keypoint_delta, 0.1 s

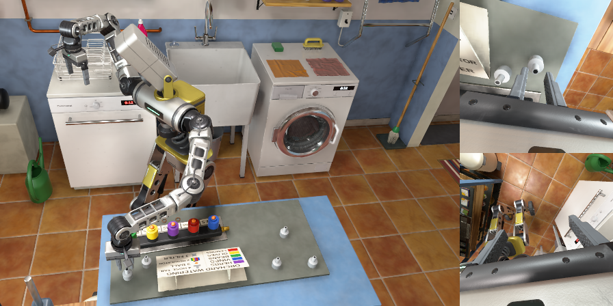R -574 898 1489, 0 100 0, -75 0 66, 110. L -268 1233 796, 0 100 0, -98 0 -19, 30. Base. Camera 1316, 5 65 76, 100 -8 0

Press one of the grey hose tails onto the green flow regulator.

R500500500 L500520501 B500500500
